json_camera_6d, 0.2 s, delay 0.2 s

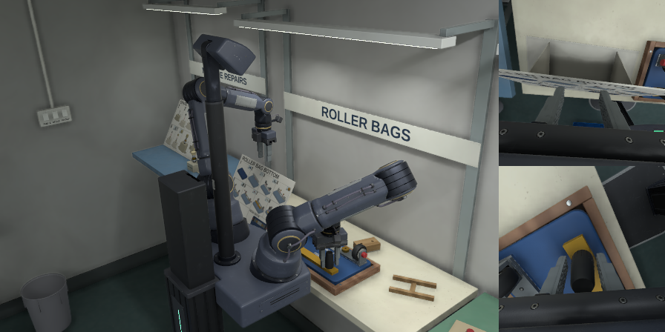R 279 335 1655, 5 92 38, -98 13 -16, 39. L 64 -39 1992, 5 92 38, 57 29 -77, 47. Base. Camera 1030, -6 -92 -38
{"right": {"position": [0.279, 0.335, 1.655], "rotation": [0.200, 0.364, -0.910, -0.978, 0.126, -0.165], "gripper": 0.039}, "left": {"position": [0.064, -0.039, 1.992], "rotation": [0.819, -0.257, 0.512, 0.571, 0.286, -0.770], "gripper": 0.047}, "base": [0.000, 0.000, 0.000]}

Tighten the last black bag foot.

{"right": {"position": [0.278, 0.335, 1.655], "rotation": [0.327, 0.343, -0.881, -0.944, 0.171, -0.284], "gripper": 0.017}, "left": {"position": [0.064, -0.039, 1.992], "rotation": [0.819, -0.257, 0.512, 0.571, 0.286, -0.770], "gripper": 0.047}, "base": [0.000, 0.000, 0.000]}
